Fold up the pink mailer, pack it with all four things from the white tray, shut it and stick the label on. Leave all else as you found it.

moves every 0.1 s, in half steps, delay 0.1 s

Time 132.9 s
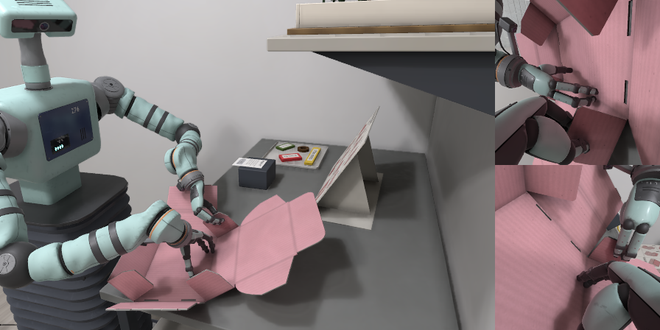C523 R462641432520598494539498592081t507491602i521590604m505592604e379610392 L474627458575566498514486598000t511463603i517454605m503455606e440597553

R517522510496514503500t511505502i497504498m498495502 L522512506505494494500
Rt513505502i496504498 Lt508466477i499526485m501517489
Rt514505502i496504498m497493502
Ri495504498
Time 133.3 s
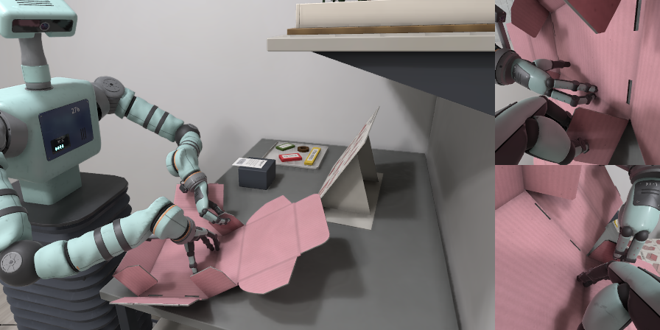C523 R464641434520598492544498590081t507491603i520590604m505593604e380610394 L477627459577563502510484598000t511463603i517454605m503454606e440597552

Rt515504501m496492502
Rt516503500i495503498
Rt517502500m496491502
Rt517502500i496503499m496490503
Rt517502500m495490503
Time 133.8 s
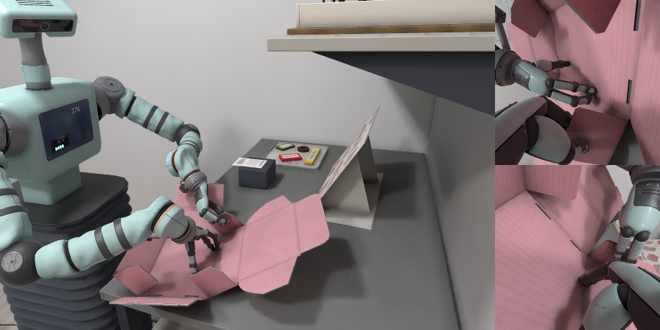C523 R464641434520598492543499590081t510491603i517590604m505592604e381610394 L477627459577563502510484598000t511463603i517454605m503454606e440597552

hold
Rt514503500i501499500m495490503 Lm501518488
Rt513503500i502498501m494490503
Rt510504500i502498501
Rt507504501m494490503
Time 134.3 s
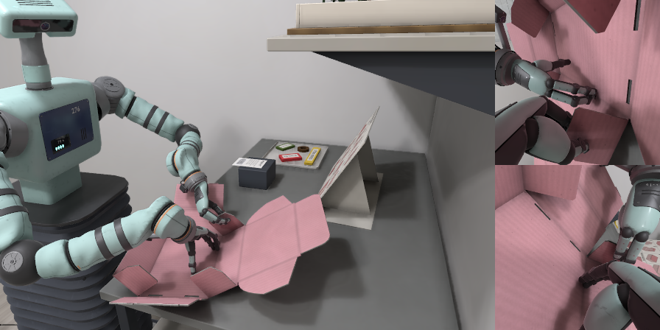C523 R465641434520598493543498590081t514489602i517591603m505591605e381610394 L477627459577563502510484598000t511463603i517454605m504454606e440597552

Rt507504501m494489503
Rt503504501i501499501m493489503
Rt504504501 L502510501502498501500
R503524493t502504501i501498501 L500510500502488501500t509466478m501519488
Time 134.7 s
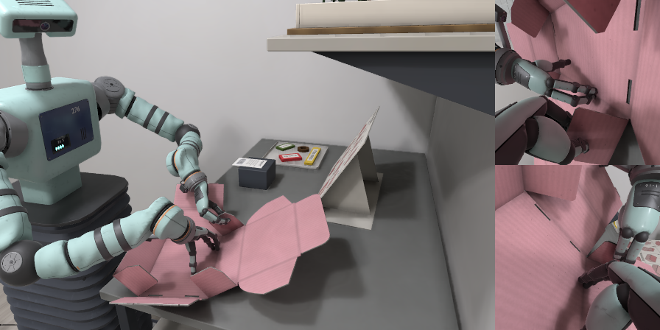C523 R464641434520598493543497590081t512490602i517590604m504591605e380610394 L477627459577563502510484598000t511463603i517454605m504454606e440597552

R505526494m494488502 L496508500502476501500
R506528492t501504500 L491508500502472501500
R506530492t506504500 L491508500502472501500
Rt505504501 L486508506502480501500
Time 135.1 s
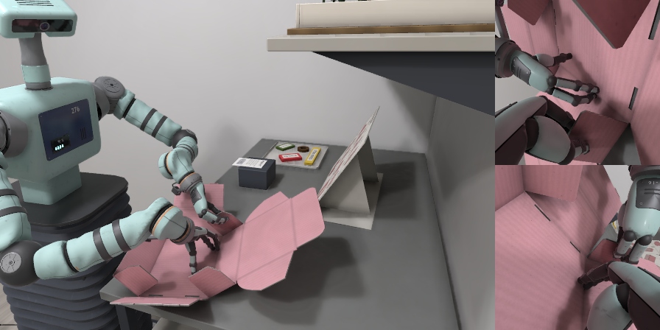C523 R464641435521598494544496590081t510489601i517589604m503590605e380611395 L475627459576563515494484598000t510464603i517455605m503455606e437601548

Rt507505501i502499500 L480508510t510464476i499524485
Rt505505501 L478512514
R507530490t507505501m495489503 L477516511
R507530490t506504502i502501500 L476518508
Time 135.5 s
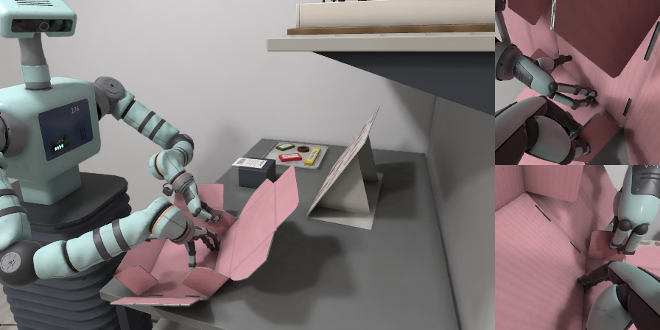C523 R464641435521598493543497590081t510490601i517588605m503590605e380611395 L470626461576562520488484598000t511465604i517456605m503455605e435605546

Rt503505502m495490503 L475520506t508462475m502515492
Rt506504501i503501500 L485518504
Rt509504501
Rt508503500m495490503
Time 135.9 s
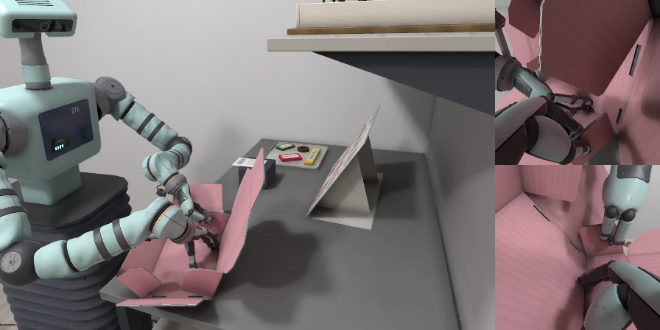C523 R464641434521598493544497590081t507491602i518590604m503589605e380611395 L466628462576562520488484598000t511465604i517455605m503455605e432607547

Rt510503501
hold
hold
Ri501499501
hold
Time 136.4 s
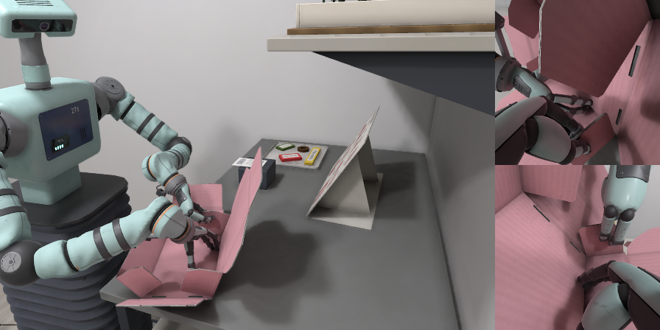C523 R464641434521598493544498590081t509490602i518590604m503589605e380611395 L466628462576562520488484598000t511465604i517455605m503455605e432607547

Rt508504502
Rt508504501i501498501m495490503
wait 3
Ri500498500m495491502
Rt508504501
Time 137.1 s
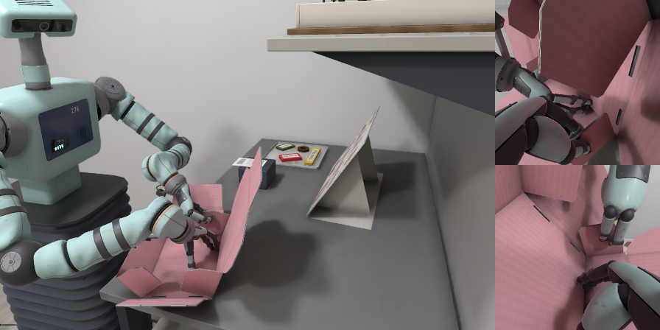C523 R464641434521598493544497590081t509490602i518589604m503590606e380611395 L466628462576562520488484598000t511465604i517455605m503455605e432607547

hold
R506532492496506503500i500499501 L499512502498500508500
R506532492493506497500t509504501 L491516505493504519500
R503532493491506491500 L484520506488506530500
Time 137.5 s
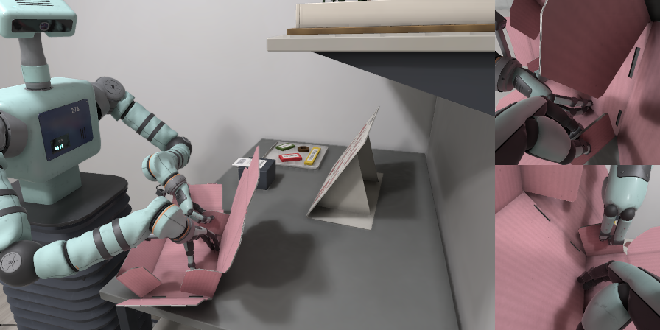C523 R464641434522597492544498590081t509490602i518590604m503590605e380611395 L465628462575563518489485598000t512465604i517455605m503456605e432607548

R503532493492506489500e475524515 L482526505486508533500
R506532492494504490500 L488526503489508532500
R506530492495504496500 L495520502494504522500
Lt508462474m502513493
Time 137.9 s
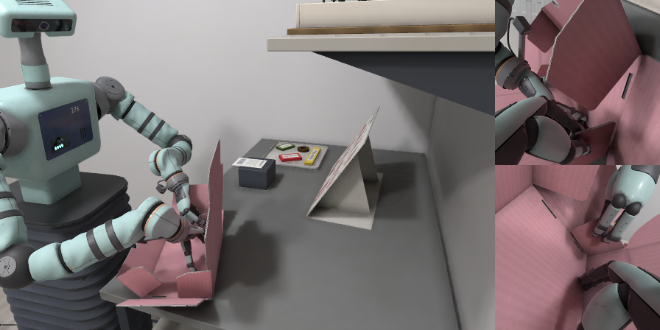C523 R464641435532594487543498590081t509491602i517590604m503589606e376614395 L460631463563577507498493600000t511465604i517456605m503456604e432607553

Ri502498501
Rt511504501m496493501
hold
Ri503497501
hold
Rt512504501m497494501
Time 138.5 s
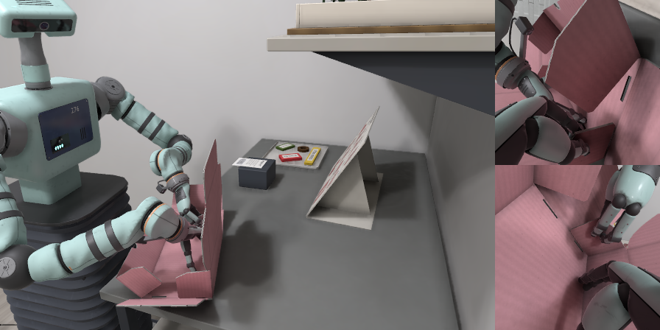C523 R464641435532594487543498590081t508491602i516590604m503589606e376614395 L460632463562578506498494600000t510465604i517456605m501455604e432607554

R509530491i503496501 Lt510462474i499524485m503513495
Ri503496501
hold
Ri504495502m497495501
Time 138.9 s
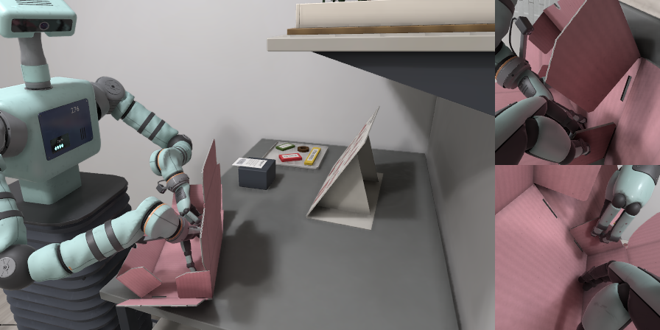C523 R464641434532594487543498590081t509491602i517591603m503588606e376614395 L460631463562578506498494600000t511465604i517456605m503455604e432607554

Rt512503501m497496500
Ri504493502
Rt512503501i503492502
Rt512503501i503490502m498500500
R503522493499504502500t506513504i500486504m500496500 L504512500
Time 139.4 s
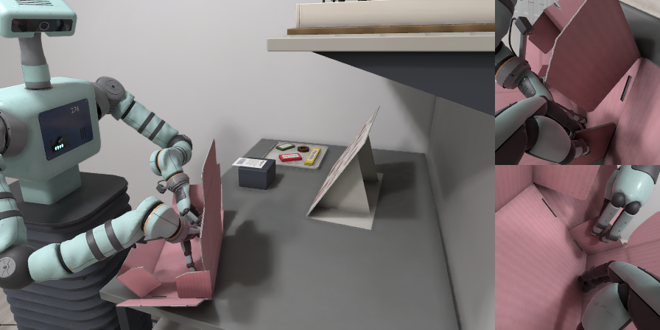C523 R464641434532594487544498590081t509491602i518591603m502585606e376614395 L460631463562578506498494600000t511465604i517456605m503456604e432607554

R497498492t504518503i500483503m501491500 L504516500
R488468488497500501500t504518502i500480502m501489499 L504518500
R480434477495492496500i500485501m501489500 Lt508463474m502514493
R473412465491486491500t500503500i500496500m500497500
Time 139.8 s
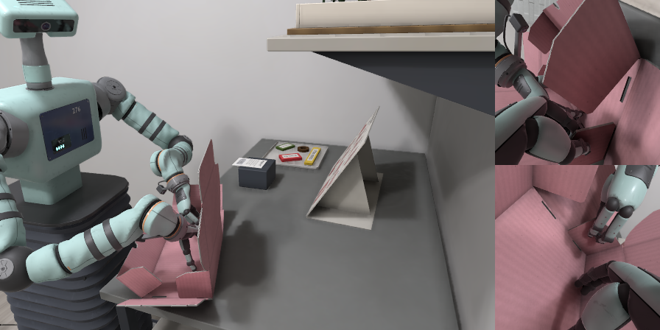C523 R463638433531594486544499590059t512505605i518576606m503577606e375613393 L460632462562578506498494600000t511465604i517456605m503456604e431608554

R467412458488480488500t500511499i499493500m500495499e483460447
R462418451486474487500t500497500i500499500m500499500e474462448
R455432441485472486500t500501500i500497500m500496500e461462448
R448454433483472485500t501514498i500490499m500494500e444470451
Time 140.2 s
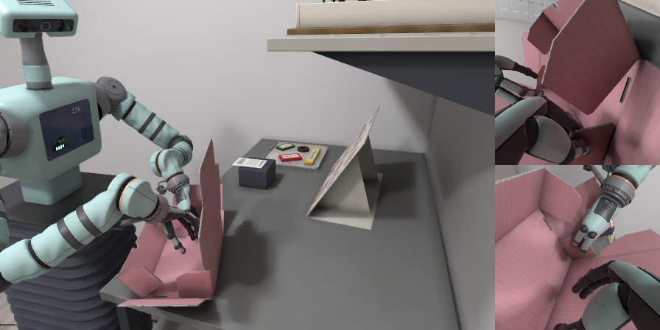C523 R456620423542589483531503595044t513513604i517568606m503570605e371605382 L460632462562578506498494600000t510465604i517456605m502456604e431608554

R443482424483472485500t500501500i500499500m500499500e428484461
R449508431485476484500m500499500e421504480
R464524459493488479500m500501500
R476532480496496471500
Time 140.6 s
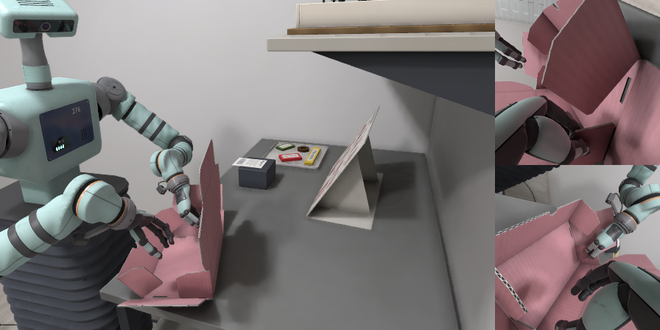C523 R445615408556581483512512599040t513515604i518566606m503568605e356602374 L460632462562578506498494600000t510465604i517456605m502456604e431608554

R479534488497500470500
R481534489498500472500
R485536490498500472500
R486542493497500479500
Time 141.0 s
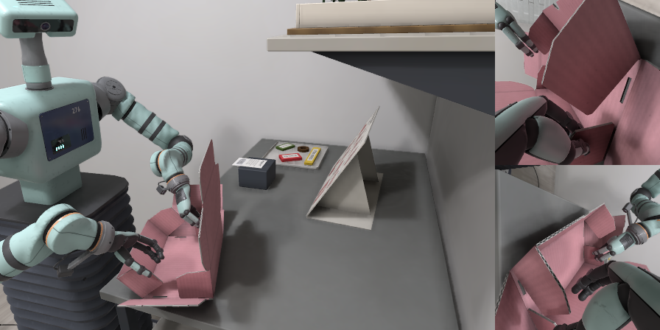C523 R441622404573567484513510599044t512511605i518568606m503568605e341612381 L460632462562578506498494600000t510465604i517456605m502456604e431608554

R489550499498500490500e467532546
R494548504e483524536
R497526505e492512516
Re496504503
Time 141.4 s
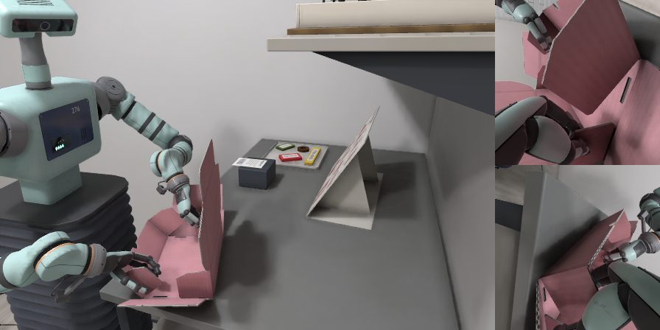C523 R438632403579559483514510599044t512511605i518568606m503568605e333619391 L460632462562578506498494600000t510465604i517456605m502456604e431608554

hold
R502498501500500500500
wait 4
R501496503
hold
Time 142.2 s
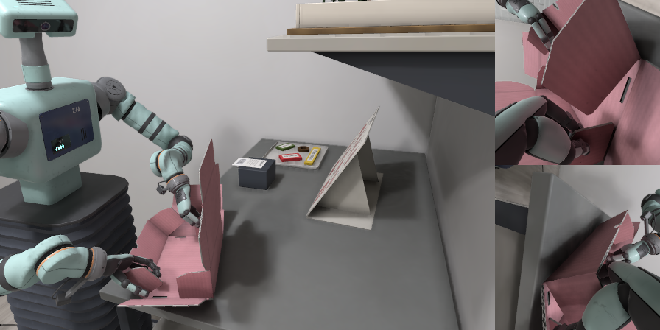C523 R438633403579559483514510599044t512511605i518568606m503568605e333620391 L460632462562578506498494600000t510465604i517456605m502456604e431608554

hold
R512506503
R522514504
R527512504501500498500
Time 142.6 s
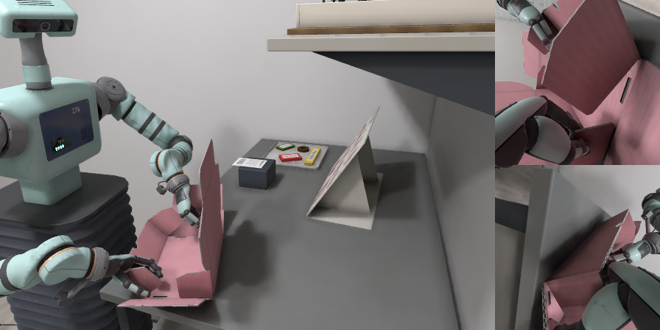C523 R440634403579559483514510599044t512511605i518568606m503568605e334620391 L460632462562578506498494600000t510465604i517456605m502456604e431608554

R528506502
R529498500
R529494500t500499500
R530494501
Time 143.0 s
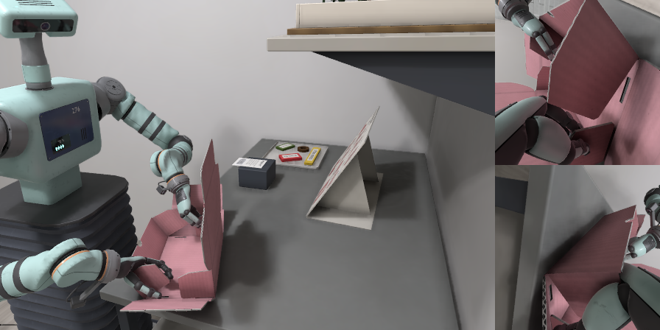C523 R446635403579558484514509599044t512511605i518568606m503568605e339621392 L460632462562578506498494600000t510465604i517456605m502456604e431608554

R531496500
R531500500
R529500500
R518500500
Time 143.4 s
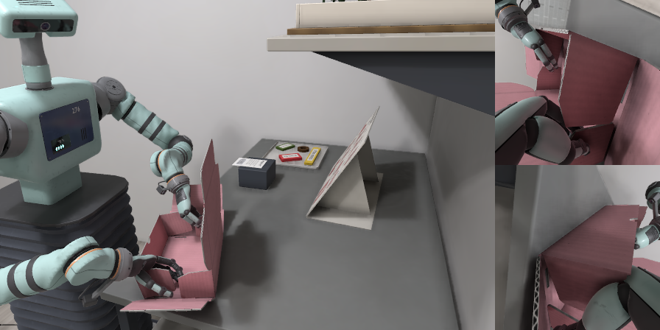C523 R452634403579559484514509599044t512511605i518568606m503568605e345620391 L461632462562578506498494600000t510465604i517456605m502456604e431608554

hold
hold
Rt501500500
R502500501500500500500i500497500m500497500
R509502500500498500500i500495500m500495500
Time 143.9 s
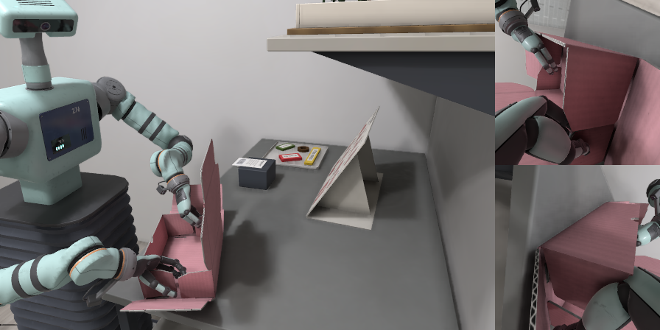C523 R453634403579559484514509599044t513511605i518568606m503568605e347620391 L461632462562578506498494600000t510465604i517456605m502456604e431608554

R517504502t499500500i500495500m500495500
R521504501t499500500i500494500m500495500
R520504501i500494500m500495500
R513504502i500494500m500495500
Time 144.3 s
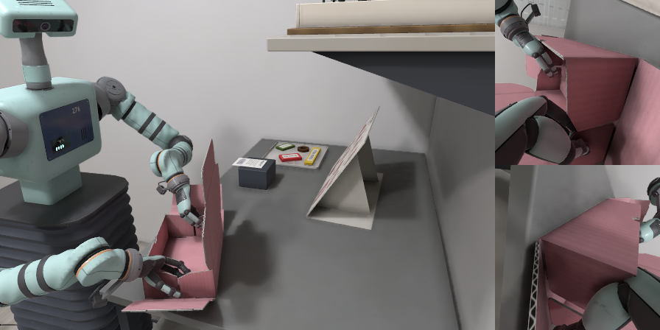C523 R456635403579559484513509599038t513511605i518561606m503561605e350620391 L461632462562578506498494600000t510465604i517456605m502456603e431608554

Ri500494500m500495500
Ri500494500m500495500
R504502502499500497500i500494500m500495500
Ri500494500m500495500
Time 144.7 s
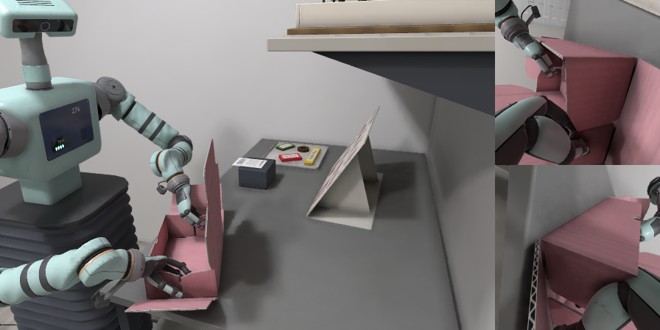C523 R457635403579559485512509599031t512511605i518554606m503555605e352619391 L461632462562578507498494600000t510465604i517456605m502456603e431608554

Ri500493500m500495500
Ri500493500m500495500
Ri500493499m500495500
Rm500495500
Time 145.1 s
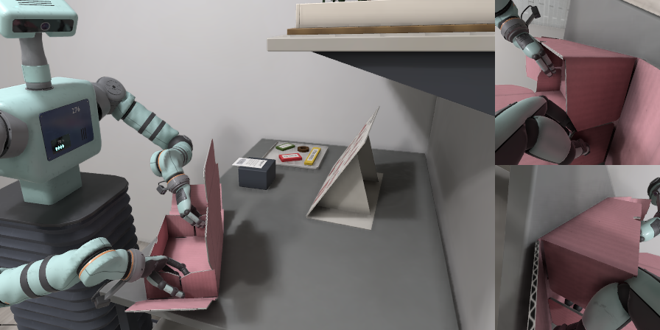C523 R457635403579559485512509599024t512511605i518546606m503549605e352619391 L461632462562578507498494600000t510465604i517456605m502456603e431608554

Rm500495500
Rt500505500i500499500m500499500
Rt501520497i499490496m500496498
Rt503534489i498480489m501492494
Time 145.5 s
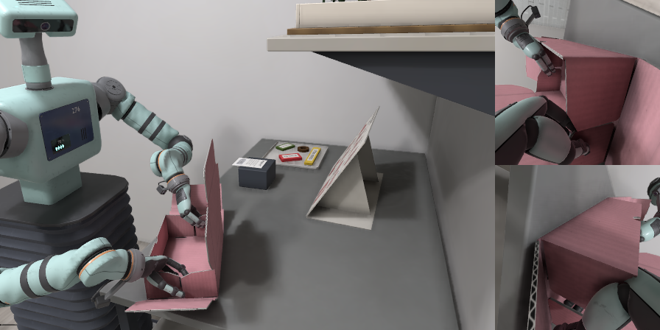C523 R457635403579559485512509599018t512514605i518543606m503545605e352619391 L461632462562578507498494600000t510465604i517456605m502456603e431608554

Rt504538483i497474482m501489492
Rt503524488i497474482m501490493
Rt503526487i496471480m501487494
R495502502498508499500i496472481e490512517 L507514503500506504500
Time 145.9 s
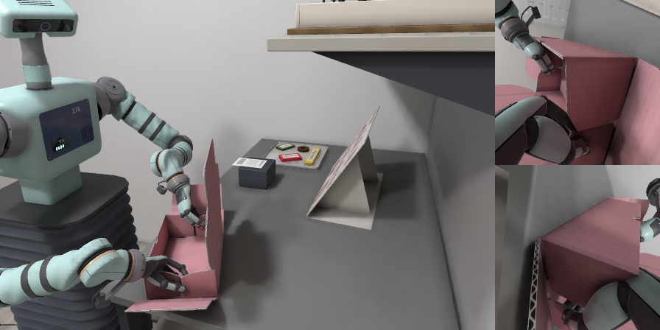C523 R457635404579559486511508599000t513530602i517539604m503541602e352619391 L461632462562578506498494600000t510465604i517456605m502456603e431608554

R488502506498514499500e478518523 L511514505500512504500
R486502506497518496500i496472480 L513512506502514505500
R486502506496520498500 L513512504502514505500
R486502506496520498500 L515512505500514504500
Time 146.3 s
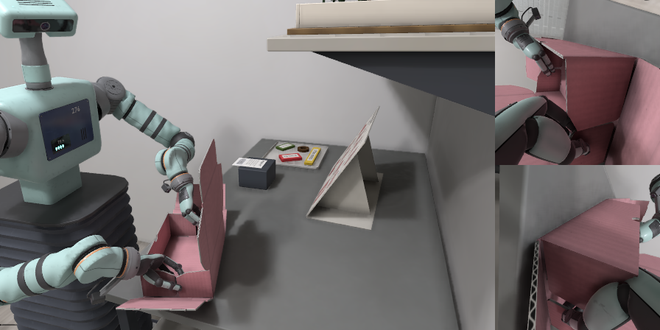C523 R454635405578559480518508598000t513529602i518539604m503540604e349621393 L462632463562578501506493600000t510465604i517456605m502456603e433605556

R486502506496518498500 L513512504500514504500
R492502503496514498500 L509512504
R498502499
hold
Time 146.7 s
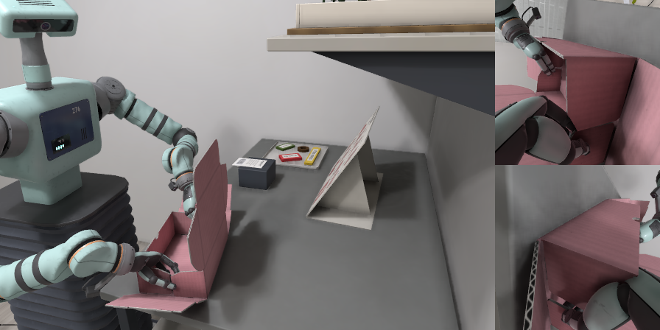C523 R452635406576559474526508596000t513529602i518539604m503540604e345623396 L464632463562578496514494599000t510465604i517456605m502456603e435603559

hold
Rt501514495i498485492m501494497 L502516501
Rt501500500i500499500m500499500 L501518503
R506500496496502498500t500499500i500501500m500501500 L503518504
R510498494498500499500t500498500m500501500
R516498494498500499500t500498500i500501499m500502499
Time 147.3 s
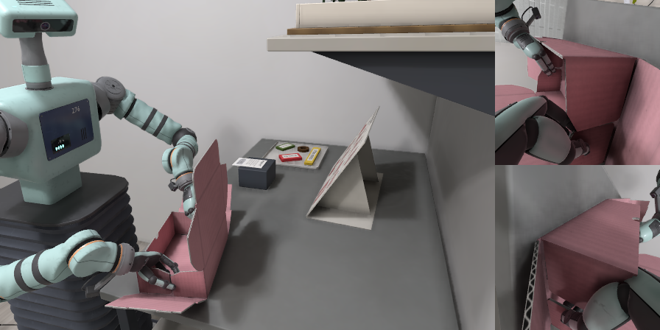C523 R452635405576559474526509596001t513528602i518541605m503541605e345623396 L464632463562578496514494599000t510465604i517456605m502456603e435603559

R520500496t500497500i500501499m500502499
R514500498t500496500i500503499m499504499
Rt500496500
L501518503
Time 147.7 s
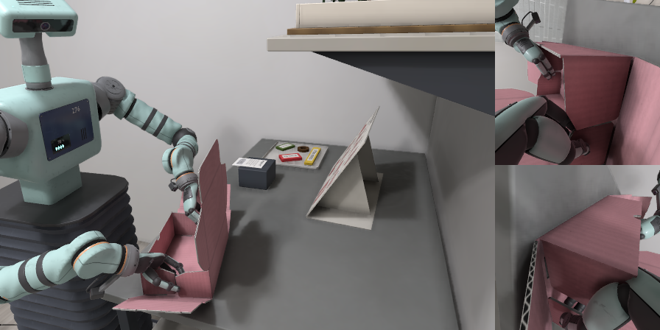C523 R455635404577559475525509596007t513525602i518544604m503544604e348623395 L464632463562578496513494599000t510465604i517456605m502457603e435603559

Rt500498500m500500501
Ri500499500 L501518503502502505500
Ri500499500
Rt500498502i500499501m501497501
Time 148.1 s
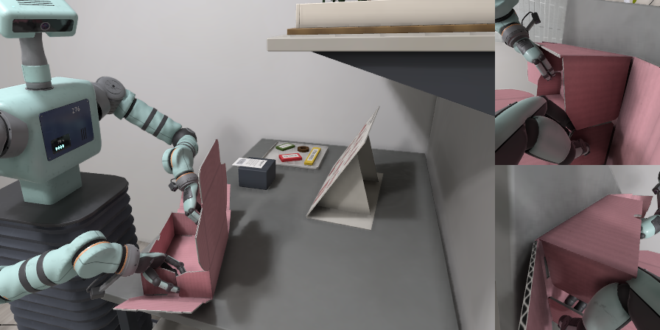C523 R455635404577559474525509596011t513522602i518545604m502546604e348623395 L464632463562578496514494599000t510465604i517456605m502457603e435603559

R504504502i500498501m501496501
Rt500500501i500501500m501501500
R502504501t501516496i499492496m501497497
Rt503531488i498483490m501493495
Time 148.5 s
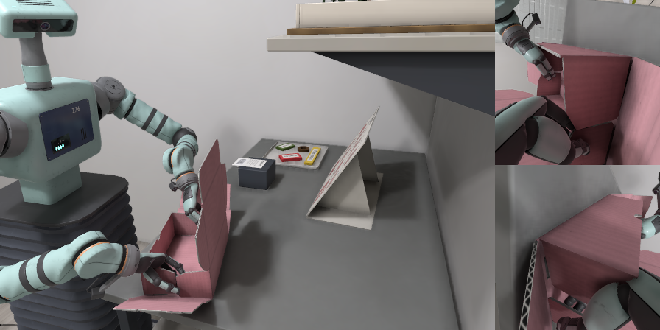C523 R455635404577559474525509596012t513520604i518545605m503544605e348623395 L464632463562578496514494599000t510465604i517456605m502457603e435602559

Rt505536481i498478486m500488493
Rt504527486m500489493
Rt504528485i498478487m499487493
hold
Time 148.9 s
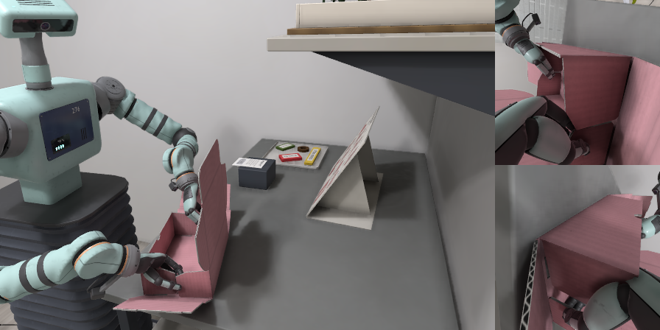C523 R455635404577559475525509596000t513531602i517541603m506542603e348623395 L464632463562578496514494599000t510465604i517456605m502457603e435602559

Rt504529484
hold
Rt502516493i499489494m500494497
Rt501500500i500500499m500500499
Rt500499500i500501500m500501500
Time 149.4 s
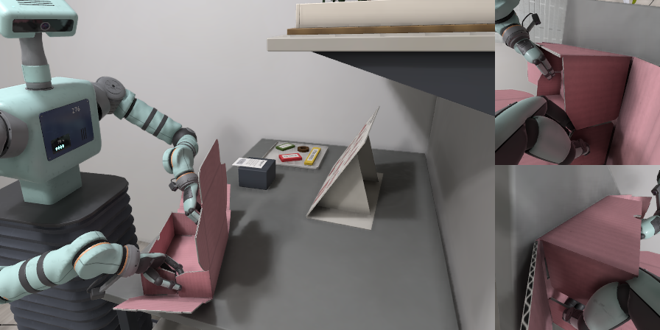C523 R455635404577559475524509597000t513531602i518541604m504542604e348622395 L464632463562578496514494599000t510465604i517456605m502457603e435602559

Rt500499500i500501500m500501500
Rt500499500i500501500m500502500
Rt500498500i500502500m500503500
Rt500492501i500511501m500512501
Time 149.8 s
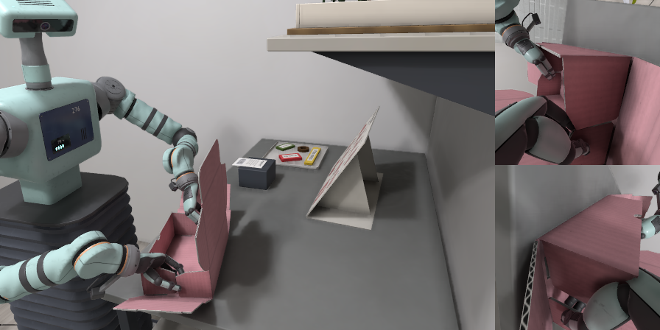C523 R455635404576559475525509596003t513528602i518544604m504544604e348623395 L464632463562578496514494599000t510465604i517456605m502457603e435602559

Rt500490502i500514501
Rt500490502i500510501m499508501
Rt500492501
R490498502499498497500 L501520503
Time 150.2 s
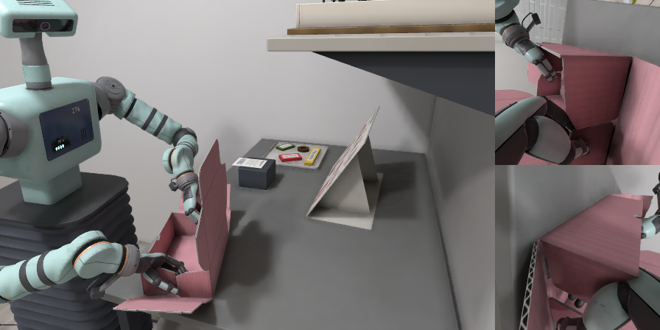C523 R455635404576559474525509596025t513518604i518556605m504555605e348623395 L464632463562578496514494599000t510465604i517456605m502457603e435602559

R470488503499492497500m500501500 L501522503
R471480501499492497500t500499500 L501524503
R496478498501496498500t500501500
R521484499t500503500
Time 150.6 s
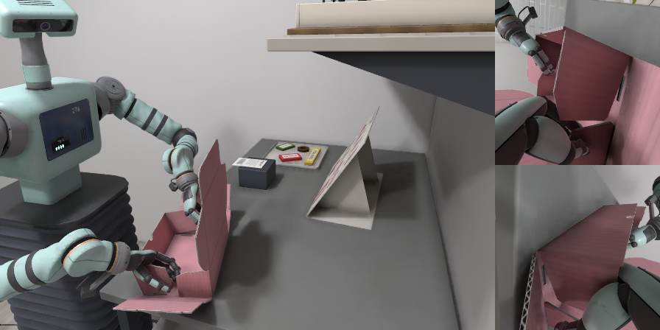C523 R450632405578558477521509597029t512515604i518556605m504556605e344622393 L464632463562578496514494599000t510465603i517456605m502457603e435603559

R529496499t500505500
R528508498t500505500e525504508
R523516498e521506512
R519518498t500502500
